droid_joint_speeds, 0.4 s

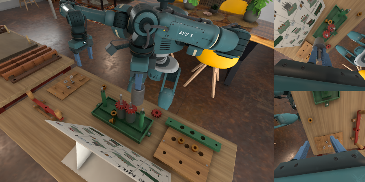R joints 119 77 -103 129 -75 98 -29, 330 -304 1016, 1 0 -100, 99 -16 1, 70. L joints 114 16 -89 72 110 -104 -15, 495 60 1131, 1 0 -100, -96 -28 -1, 16. Torso joints 360. Base. Camera 846 181 1475, -66 -24 -72, -38 92 5

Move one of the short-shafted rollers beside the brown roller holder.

[0.00, 0.00, 0.00, 0.00, 0.00, 0.00, 0.00, 0.36, -0.18, 0.41, -0.10, 0.17, -0.18, 0.12, -0.30, 1.00, 0.000, 0.000, 0.000, 0.000]
